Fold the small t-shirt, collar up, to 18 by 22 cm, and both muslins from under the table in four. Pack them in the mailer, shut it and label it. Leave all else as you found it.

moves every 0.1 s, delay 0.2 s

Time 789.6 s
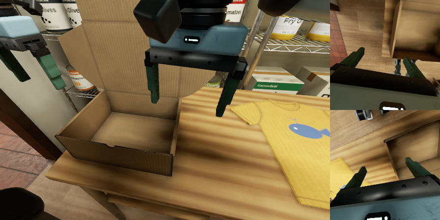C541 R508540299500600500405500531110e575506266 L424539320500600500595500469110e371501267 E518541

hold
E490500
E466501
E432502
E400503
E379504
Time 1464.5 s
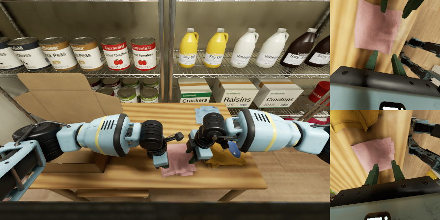C544 R526635316478598500516504401039e611570293 L498636312520598506514503401039e411580301 E500544

R525496510505486497500 L486490498500501500500
R528496511505484496500 L484489497500502500500
R528497511505484496500 L482489497500502500500
R528498511505484496500 L481489498500502500500
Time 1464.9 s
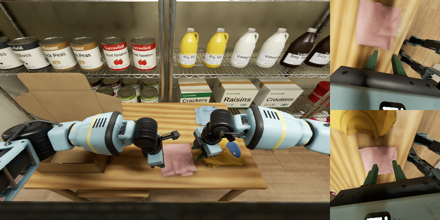C544 R536634320482598503535509407040e616567290 L493632312520598506512504401039e405578300 E500544

R529498511505485496504 L480489498500502500500
R529498511505485496500e513489489 L480490498
R528499511505484496505 L479491497500502500500
R528500510505484496500 L478491497
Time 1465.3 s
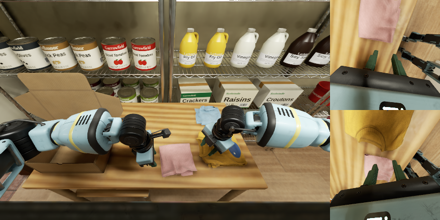C544 R548633325487599506556513418044e622563285 L485627311521598506510504401039e397574297 E500544

R528501510505485497500 L477491497500501500500
R529500511505485497500 L476490498500500502500
R530500511504484497500 L475490498501499503500
R532501511504484497500 L474491498501498504500
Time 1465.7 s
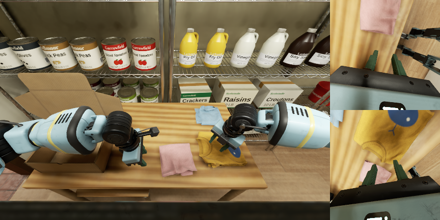C544 R560633330489599511574515435046e627561280 L475623309520598506508504400039e388571293 E500544

R534503511504484497500 L472491498501498504500
R536505510504484497500 L470490498502498504500
R536505511504484497500e510495486 L469490498502497505500
R535506511504483497500e508495488 L467490498502497505500
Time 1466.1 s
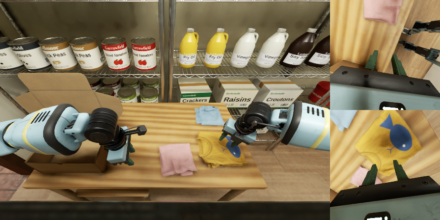C544 R575634335490599514588515455046e632559274 L463619308515599509510507401039e380567287 E500544

R533507511505483497500e507497489 L466491499501497505500
R530508509505484497500 L465492499501497505500
R526509508504484497500 L464494498502497505500
R520510508504484498500 L463495498502497504500e479487473
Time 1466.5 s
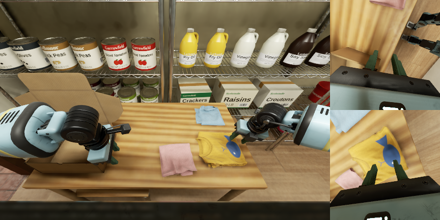C544 R589637339491598518597513479046e635558269 L448615307507599511514510402039e371562279 E500544

R514512507504485498500 L461496499501497504500
R507516505503489498500 L459498500501497505500
R502519503502493498500 L459500500501497505500
R500519501 L465500500500497504500
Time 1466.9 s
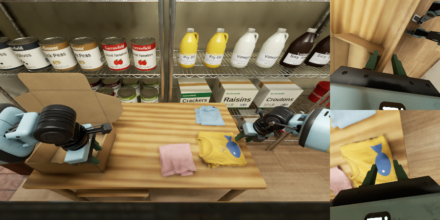C544 R595643342489597521599511500046e635559268 L432613307500599514518514403039e362557267 E500544

R500516501 L474500501500497503500
R500510501 L486500501
hold
hold
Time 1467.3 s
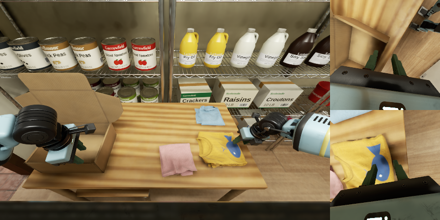C544 R595649342490597521599510503046e634562269 L420613307495599514521515403039e358555258 E500544

L500500500
hold
R500502500
R501506500
R501510500
R500512500500500500503
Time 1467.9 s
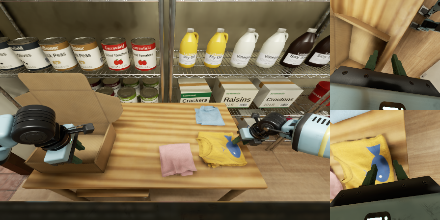C544 R595650342490597521599510503046e633563270 L420613307495599514521515403039e358555258 E500544

R500512499
R500512500
R500510500
R499507500
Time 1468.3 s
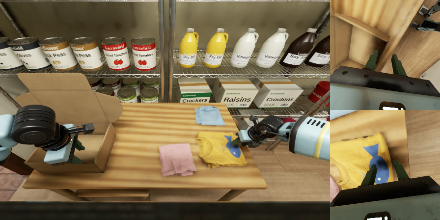C544 R596655342490597521599510503049e632565271 L420613307495599514521515403039e358555258 E500544

R500504500
hold
hold
hold
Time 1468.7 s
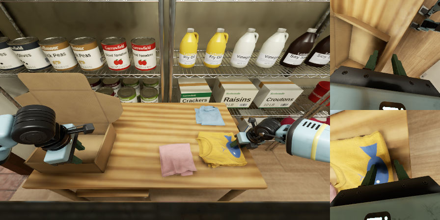C544 R595658342490597521599510503049e632566271 L420613307495599514521515403039e358555258 E500544

hold
R500502500
R500504500
R500504500
R500504500
R500504500
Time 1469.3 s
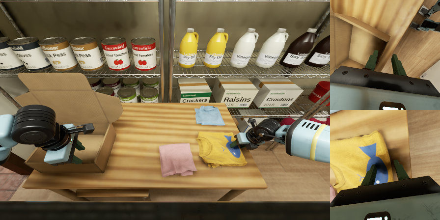C544 R595659342490597521599510503049e631566271 L420613307495599514521515403039e358555258 E500544

R500504500
R500503500
R500503500
R500504500
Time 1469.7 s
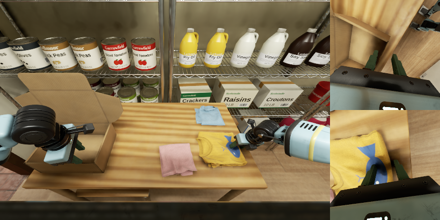C544 R596660342490597521599510503049e631567272 L420613307495599514521515403039e358555258 E500544

hold
hold
hold
hold
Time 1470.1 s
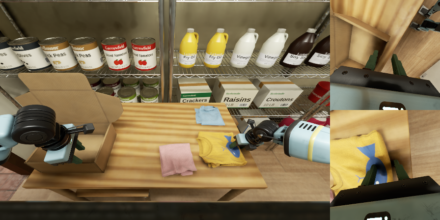C544 R596660342490597521600510503049e631567272 L420613307495599514521515403039e358555258 E500544

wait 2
R500504500500500501493
R499503500
R497503500500500500486
R494503500
R496503500499500500492
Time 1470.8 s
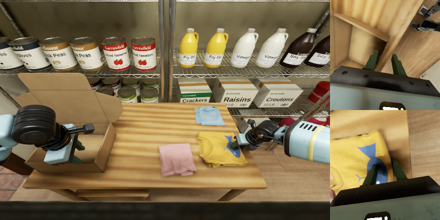C544 R595660342490597521599510503035e631567272 L420613307495599514521515403039e358555258 E500544

R495503500
R497504500500500500492
R495504500
R496504499
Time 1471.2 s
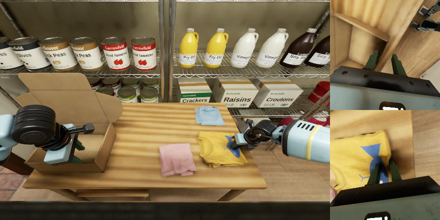C544 R593660343489597521599511503020e630568273 L420613307495599514521515403039e358555258 E500544

hold
R498504499
hold
hold
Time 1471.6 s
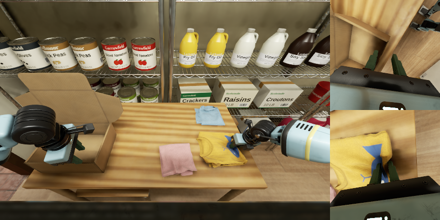C544 R592660343489597521599511503019e630568273 L420613307495599514521515403039e358555258 E500544

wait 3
R499504499500500500494
R497503499
R497503499499500499494
R497504499
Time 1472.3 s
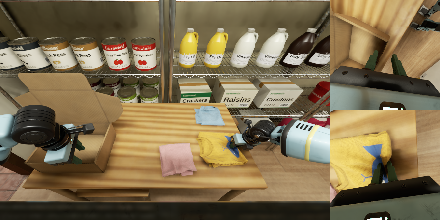C544 R592660343489597522599511503014e630568273 L420613307495599514521515403039e358555258 E500544

R498504500500500500495
R497504499500500500495
R497504499
hold
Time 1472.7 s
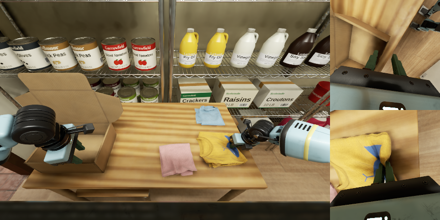C544 R591660343489597522599510502006e630568273 L420613307495599514521515403039e358555258 E500544

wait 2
R499503499
R499502499
R499501500
R499500500
hold
R500500500
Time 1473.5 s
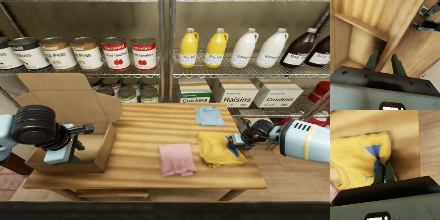C544 R590660342490597521599510502005e630568273 L420613307495599514521515403039e358555258 E500544

R500500500
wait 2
R499497499
R499493499
R498488500
R498485499499500500490
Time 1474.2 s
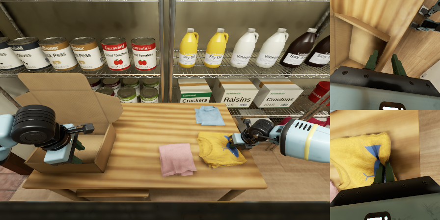C544 R590658342490597521599510503005e630567273 L420613307495599514521515403039e358555258 E500544

R497483499
R496483500
R495483500
R495484499
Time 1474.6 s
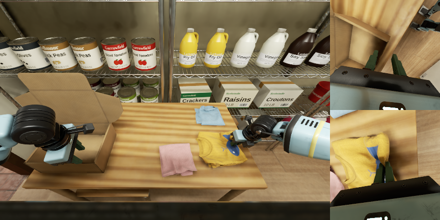C544 R588651342490597521599510503005e631564272 L420613307495599514521515403039e358555258 E500544

R495484499
R494484500
R493484500
R493484501
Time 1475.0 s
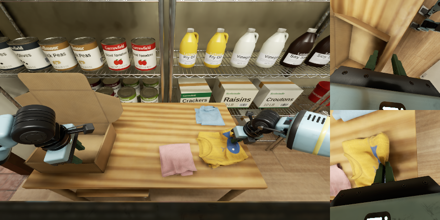C544 R586644342490597521599510502005e632562271 L420613307495599514521515403039e358555258 E500544

R494488500
R496492500
R498496500
hold
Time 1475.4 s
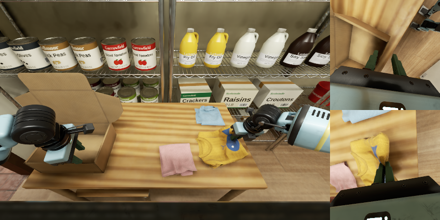C544 R584639342490597521599510502005e633560272 L420613307495599514521515403039e358555258 E500544

hold
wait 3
R497496500
R493491500
R489486500
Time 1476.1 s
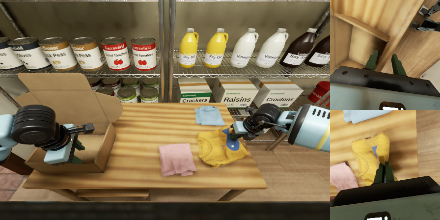C544 R583638342490597520599510502005e632560272 L420613307495599514521515403039e358555258 E500544

R486483500
R485481500e497491507
R484480500
R484481500
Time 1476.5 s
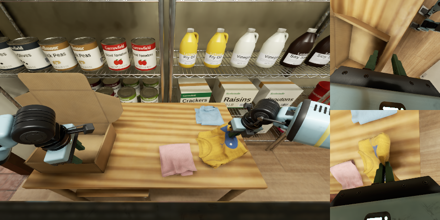C544 R577631342490597521599510503005e632558274 L420613307495599514521515403039e358555258 E500544

R484482499
R483482499
R483482500
R483483500
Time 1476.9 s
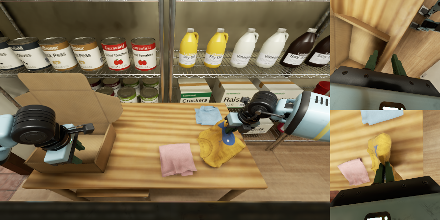C544 R570623342490597521599510502005e630555277 L420613307495599514521515403039e358555258 E500544

R482484499
R482483499
R482482500
R483482499
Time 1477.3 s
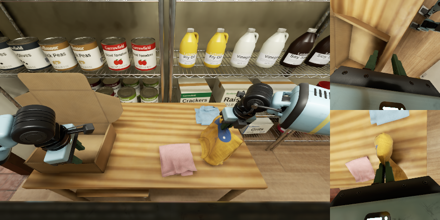C544 R563615341490597521599510502005e627553281 L420613307495599514521515403039e358555258 E500544

R484483498
R484481498
R485481498
R485481498
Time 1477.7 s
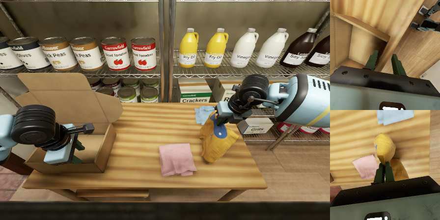C544 R556608341490597521599510502005e624551284 L420613307495599514521515403039e358555258 E500544

R486481497e493489508
R486480497e492488508
R486480497e492490507
R485479497e492490507
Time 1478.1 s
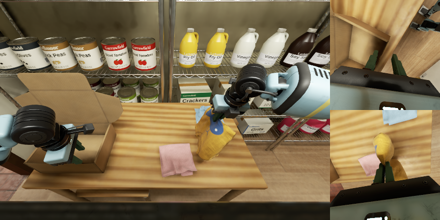C544 R550599340490597521599510502005e621547288 L420613307495599514521515403039e358555258 E500544

R486481496
R486481496499499500500
R487480496
R487479497
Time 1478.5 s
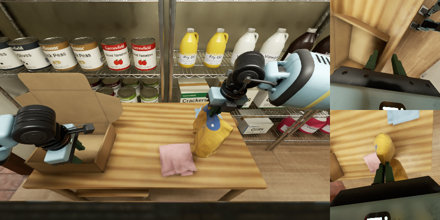C544 R544591338490597520599510503005e617543291 L420613307495599514521515403039e358555258 E500544

R487480496
R486480496
R487481496
R490484496
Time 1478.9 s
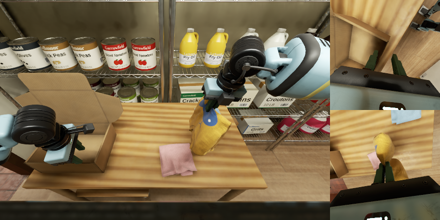C544 R538582337490597520599510503005e613539294 L420613307495599514521515403039e358555258 E500544

R493488497
R496494499
hold
R500500500
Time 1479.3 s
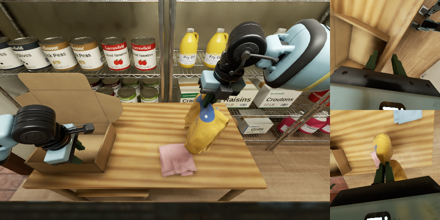C544 R535577336489597520599510503005e611536296 L420613307495599514521515403039e358555258 E500544

hold
hold
hold
hold
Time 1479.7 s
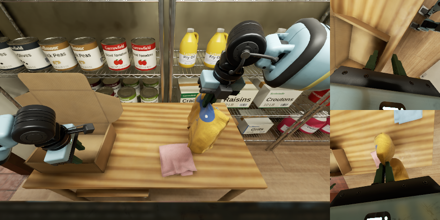C544 R535577336489597520599510503005e611536296 L420613307495599514521515403039e358555258 E500544

hold
hold
hold
hold
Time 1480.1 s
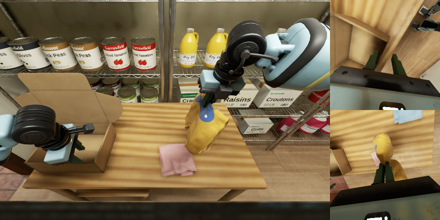C544 R535577336489597520599510503005e611536296 L420613307495599514521515403039e358555258 E500544

hold
hold
hold
hold
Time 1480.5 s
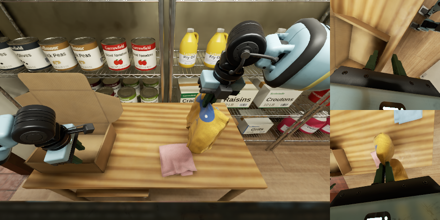C544 R535577336489597520599510503005e611536296 L420613307495599514521515403039e358555258 E500544

hold
hold
hold
hold
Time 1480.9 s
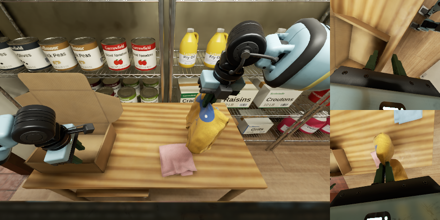C544 R535577336489597520599510503005e611536296 L420613307495599514521515403039e358555258 E500544

hold
hold
hold
hold
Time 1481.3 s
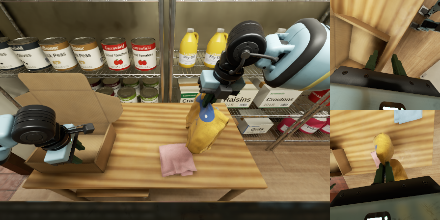C544 R535577336489597520599510503005e611536296 L420613307495599514521515403039e358555258 E500544

hold
B500502500
B500505500
B500509500
B500512500
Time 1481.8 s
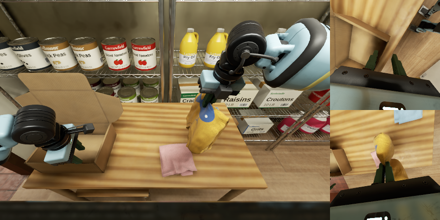C544 R534577336489597520599510503005e610536296 L420613307495599514521515403039e358555258 E500544

B500515500
B499517500
B499520500
B499523500
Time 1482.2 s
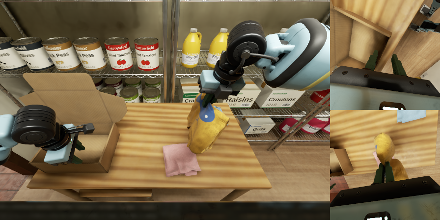C544 R535577336489597520599510503005e611536295 L420613307495599514521515403039e358555258 E500544

B500526500
B500528500
B499530500
B499532500
